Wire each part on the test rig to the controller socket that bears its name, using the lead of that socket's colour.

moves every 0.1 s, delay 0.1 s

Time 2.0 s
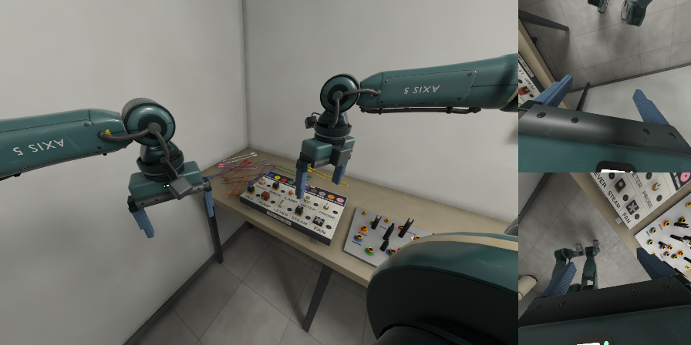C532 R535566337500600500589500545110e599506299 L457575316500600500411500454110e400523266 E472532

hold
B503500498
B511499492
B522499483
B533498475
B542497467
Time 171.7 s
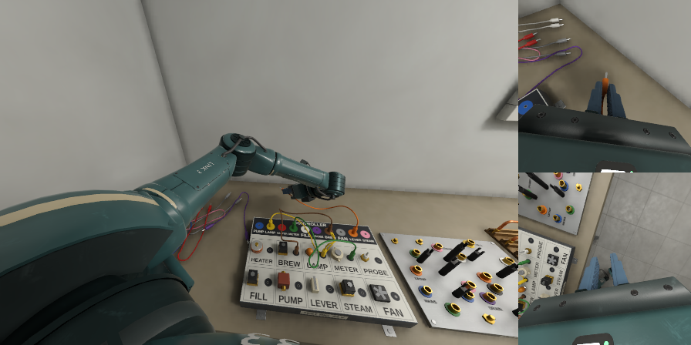C534 R594591253523597511543500410022e619528183 L525612381451563560585518550011e482550343 E540534

L520460470482532514500e497467500
L518464470484531515500e498468498
L517468470486531515500e501466495
L516470470487532515500e503467493
L514473470488532516500
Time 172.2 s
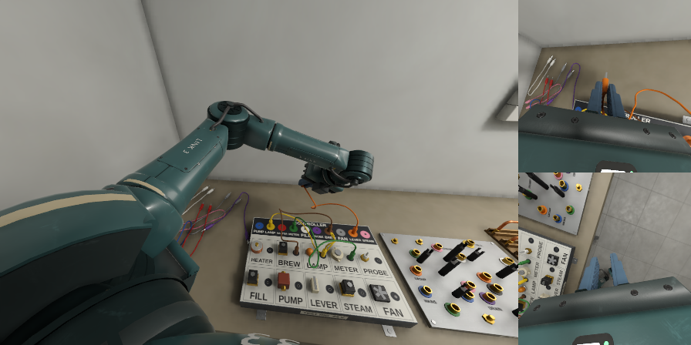C534 R594591253523597511543500410022e619528183 L536591364470572563586549485011e480532342 E540534

L513476470489532516500
L512479471491532516500
L511481470492533516500
L509484469493533517500
L508487469494533517500
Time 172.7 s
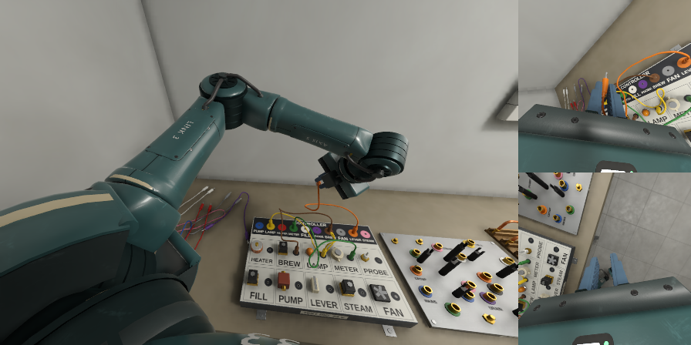C534 R594591253523597511543500410022e619528183 L542578348486577562542561433011e481520339 E540534

L508490470495534517500
L506492470496534517500
L504496470497534518500
L504499470498534518500e505490494
L503501470499534518500
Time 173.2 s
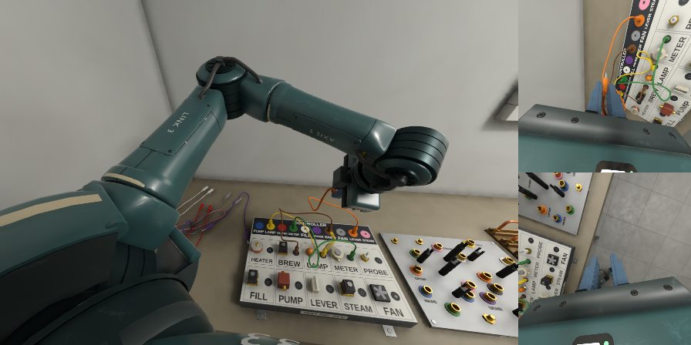C534 R594591253523597511543500410022e619528183 L546573333499580560480559422011e482515336 E540534

L502504471500534518500
L501508471501534518500
L499510472502534519500
L498513472503534519500
L498516472503535519500
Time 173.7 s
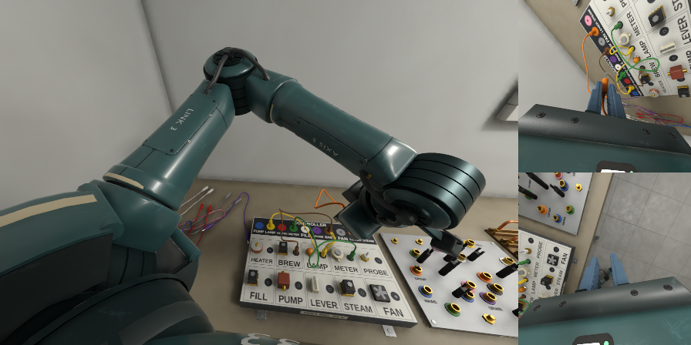C534 R594591253523597511543500410022e619528183 L546576315511581557416538462011e487512333 E540534

L497520474504534519500
L496525475505532518500
L495533480504527515500
L495540485503520512500
L496546492502511507500
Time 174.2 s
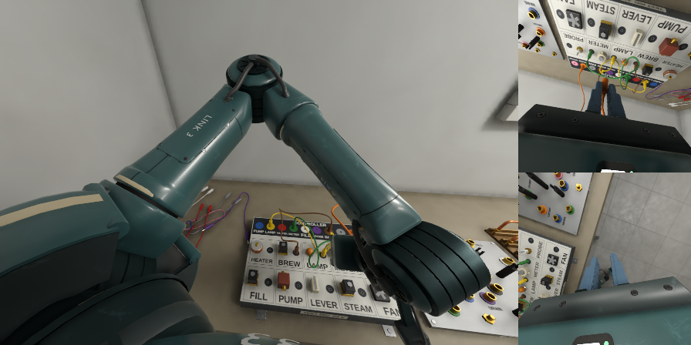C534 R594591253523597511543500410022e619528183 L544589301518581555403507521011e497515329 E540534

L497549497501504502500
L498545499e514532500
L499536499e509528502
L499523500e505517501
L500513500
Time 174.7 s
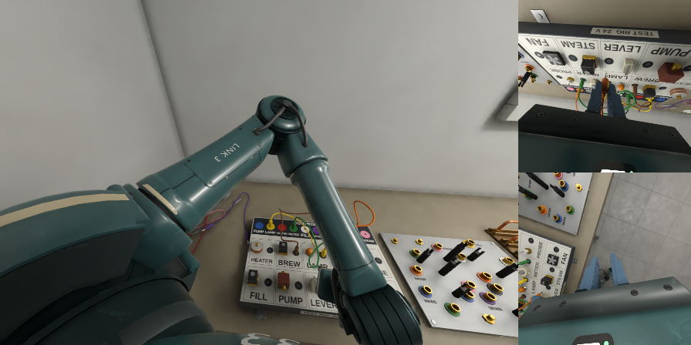C534 R594591253523597511543500410022e619528183 L543611299519581555405500531011e506530328 E540534

L500506500
hold
hold
L500499500
hold
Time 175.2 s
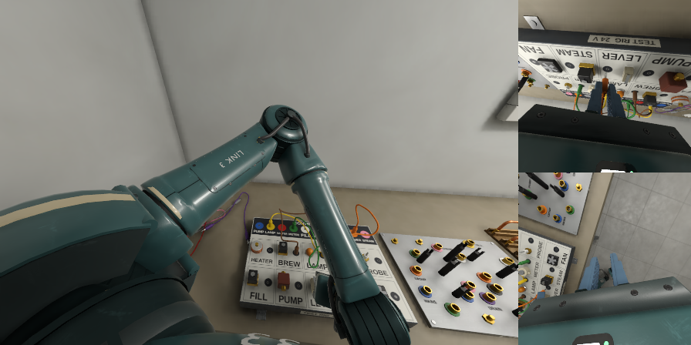C534 R594591253523597511543500410022e619528183 L543616299519581555405501531011e507533328 E540534

hold
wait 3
L500501500
L500503500
L499504500
L499505500
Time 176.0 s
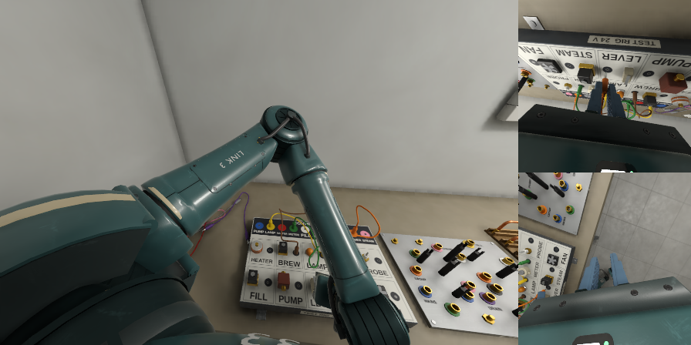C534 R594591253523597511543500410022e619528183 L543617299519581555405501531011e507533328 E540534

L500505500
L500505500
L500505499
L500505499
L500504500
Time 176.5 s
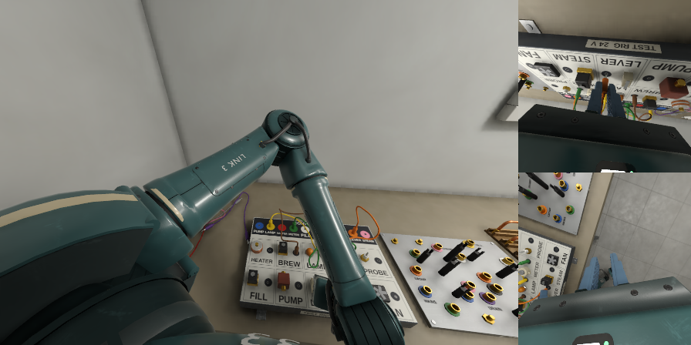C534 R594591253523597511543500410022e619528183 L542619299519581555405501531011e507535328 E540534

L500504500
L500504500
hold
hold
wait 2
L500503499
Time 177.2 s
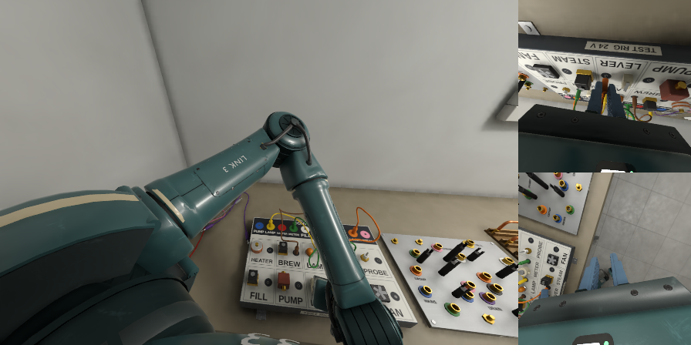C534 R594591253523597511543500410022e619528183 L542620299519581555405501531011e508536327 E540534

L500504499
L500506499
L500507499
L500509499
L499511499
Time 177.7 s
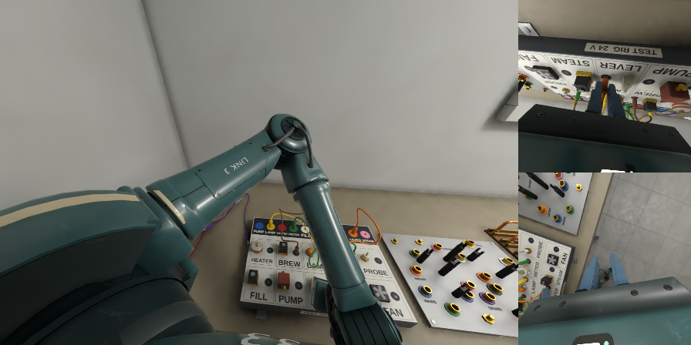C534 R594591253523597511543500410022e619528183 L543621299519581556405501531011e509536327 E540534

L499512499
L499512499
L499511499
hold
hold
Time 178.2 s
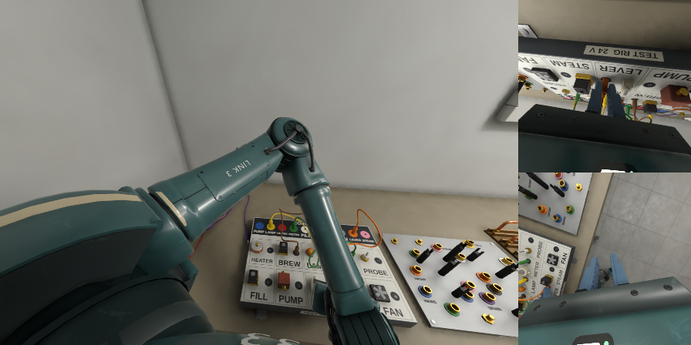C534 R594591253523597511543500410022e619529183 L543623299520580557405501531011e510538327 E540534

L499510499496501502500
hold
hold
L500505499498500501500
L500501500500500500510
L500500500500500500506
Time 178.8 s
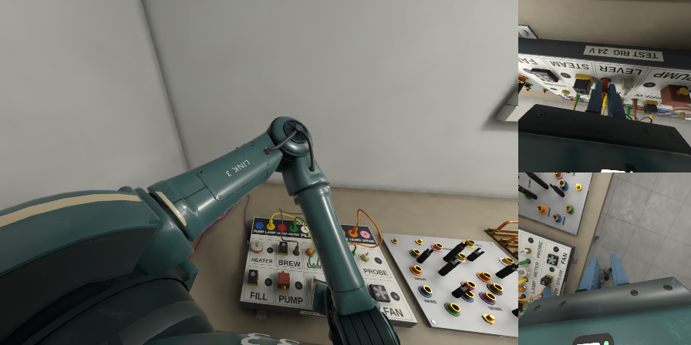C534 R594591253523597511543500410022e619528183 L543623299519580557405501531011e509538327 E540534

hold
hold
hold
hold
hold
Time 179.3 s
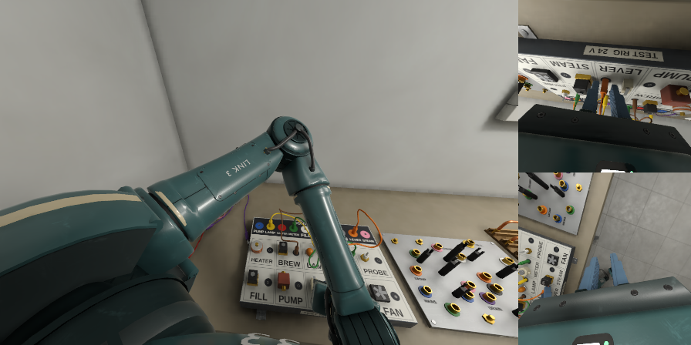C534 R594591253523597511543500410022e619528183 L543623299519580557405501531020e509537326 E540534

hold
L500499500
L500497498
L499493496
L497484492
L496475490
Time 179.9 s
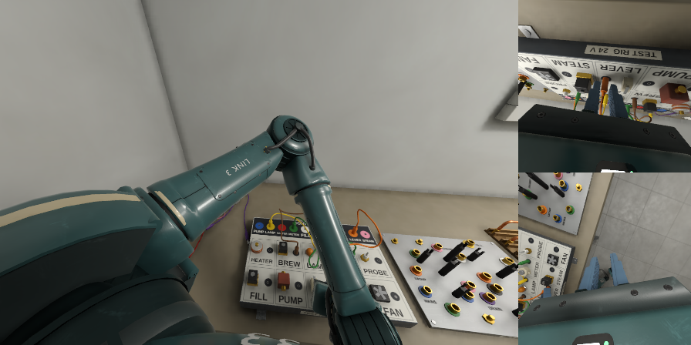C534 R594591253523597511543500410022e619528183 L542621298519580557405501531017e509537326 E540534

L497465490
L497458491
L498454494
L499455498500500500505
L500466500
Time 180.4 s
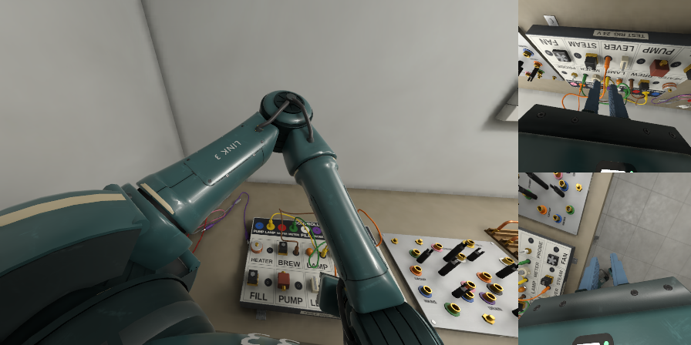C534 R594591253523597511543500410022e619528183 L541601293519580557405501531017e507525326 E540534

L500480500
L500491500
hold
hold
hold
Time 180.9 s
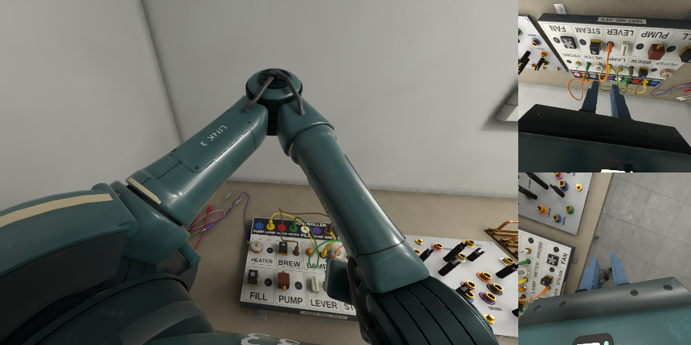C534 R594591253523597511543500410022e619528183 L541591293519580557405501532022e503518326 E540534

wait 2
B500498502
B501494506
B503489512
B504484519
B506478526
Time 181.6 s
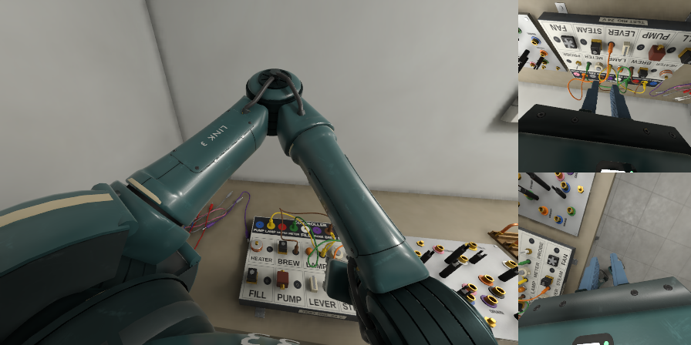C534 R594591253523597511543500410022e618528182 L541591293520580557405501532022e503519327 E540534

B507474531
B508470534
B508467537
B509465540
B509465541
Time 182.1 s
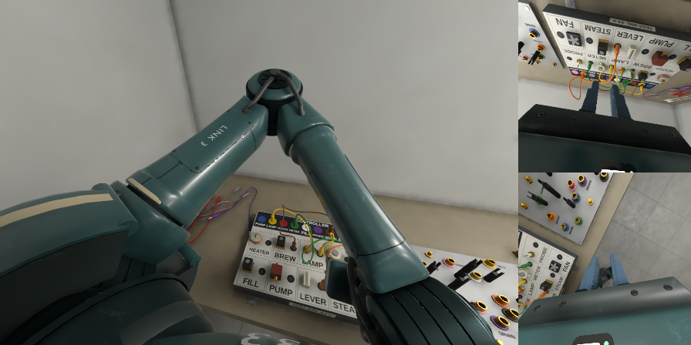C534 R594591253523597511543500410022e617528182 L541591293520580557405501532022e503519327 E540534

B509465541
B509466540
B509468538
B508471534
B506475529
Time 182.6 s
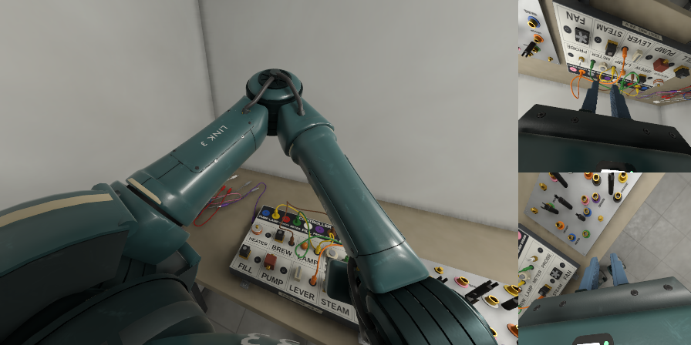C534 R594591253523597511543500410022e617528182 L541591293519580557405501532022e503519327 E540534

B505480524
B504485519
B502490513
B501495506
hold
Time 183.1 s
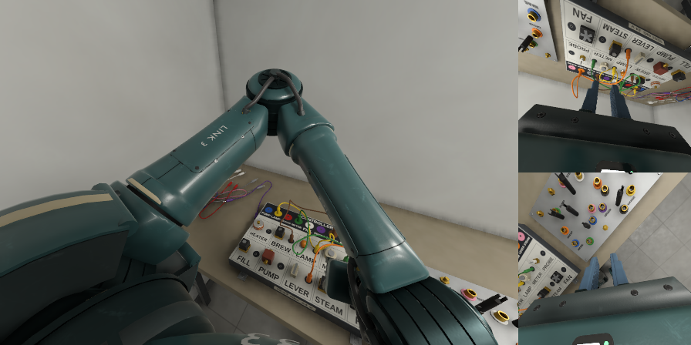C534 R594592253523597511543500410022e619528183 L540591293519580557405501532022e503519326 E540534

hold
hold
hold
L499496505499494498517
L497492511498487494500
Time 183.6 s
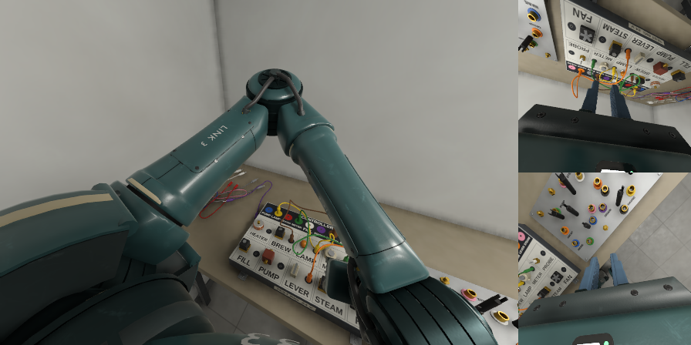C534 R594591253523597511543500410022e619528183 L540591293519580557405501531022e503519326 E540534

L495488519497477490500e485483503
L493485526497468487500e480481505
L492485530497463484500e477490510
L490488531498462484500e478495511
L489490533499462484500e478487506
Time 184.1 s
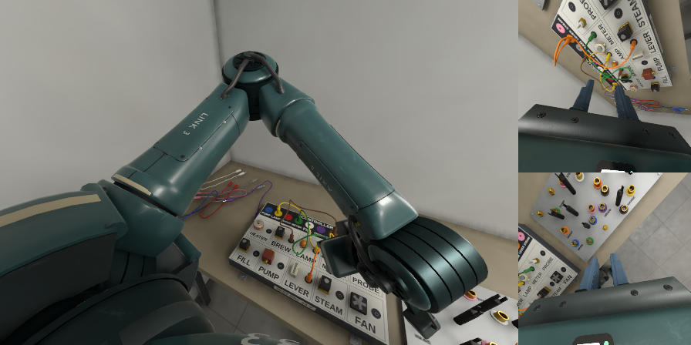C534 R594591253523597511543500410022e619528183 L537584306506580559406524477039e494513330 E540534

L488491532500462484500e478488505
L487493532502462484500e479495507
L486496533503462485500
L485498533504462485500
L483499533505462485500
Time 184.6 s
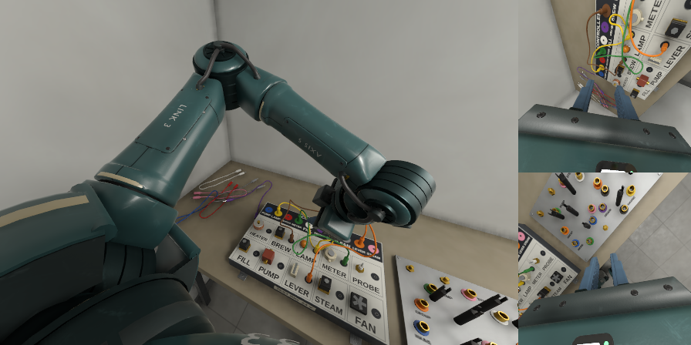C534 R594591253523597511543500410022e619528183 L531580322488580559448545428039e482510334 E540534

L482501533507462486500
L482503533508462486500
L480505532510463487500e486505506
L479507532511463488500e486505506
L478508532512463488500e487507506
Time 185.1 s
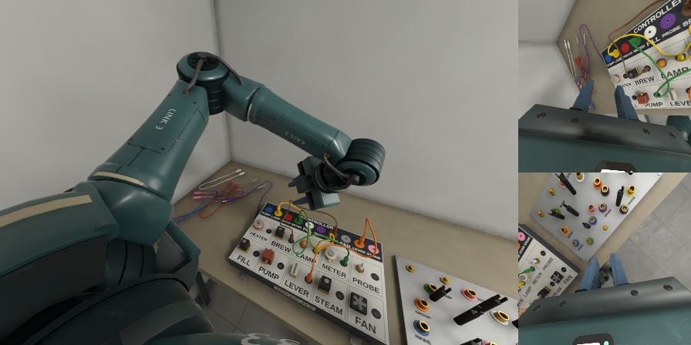C534 R594591253523597511543500410022e619528183 L520582342467578553526561426039e473513339 E540534

L477511531513463488500
L476513531514464489500
L475514531515464490500
L474515530517464491500
L473516529518465492500
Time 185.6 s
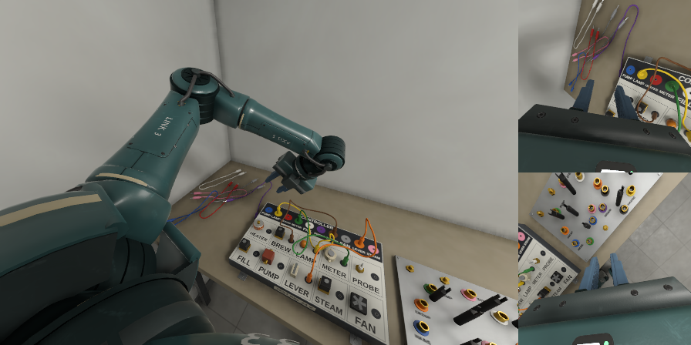C534 R594592253523597511543500410022e619528183 L507589359449575542575563481039e466519342 E540534

L472518528519465493500
L471520528520465494500
L470521528520466495500
L469522527521467495500
L468524525523467496500
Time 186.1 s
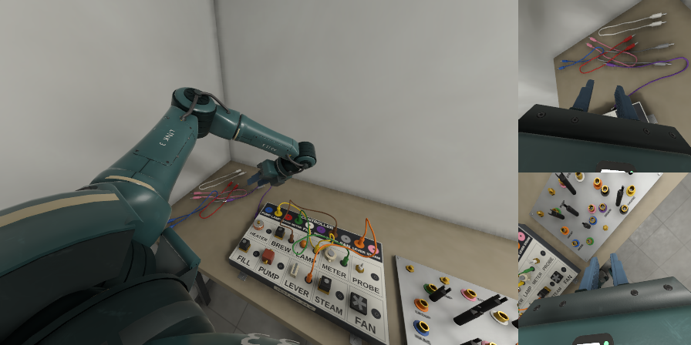C534 R594592253523597511543500410022e619528183 L493598374434569530573550546039e462528345 E540534

L468526524524468498500
L468527524524469499500
L468529522524470500500
L472530518520475501500
L478529513515482501500
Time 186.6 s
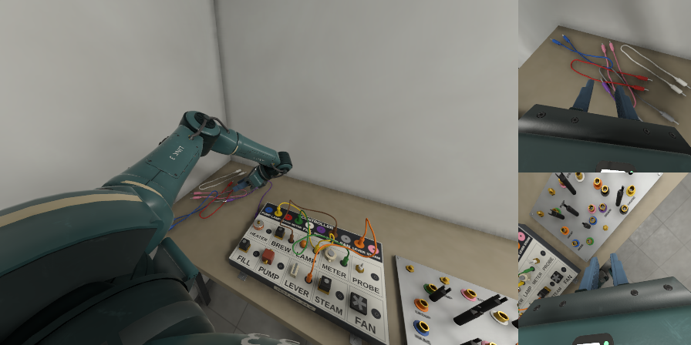C534 R594591253523597511543500410022e619528183 L475613387422561515530514594039e461540347 E540534

L487522508509491500500
L494514503504497500500
L499507500
L500502500
hold
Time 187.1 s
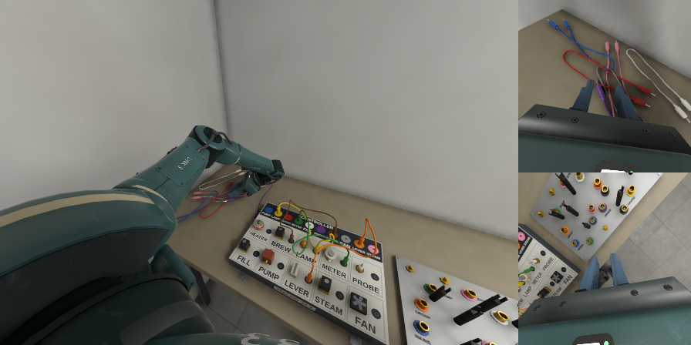C534 R594592253523597511543500410022e619528183 L468623391420559510512500599039e463549347 E540534

hold
L498504500500498500486
L496509500500496500500
L494515500500494500500
L494518500500494500500
L496518499
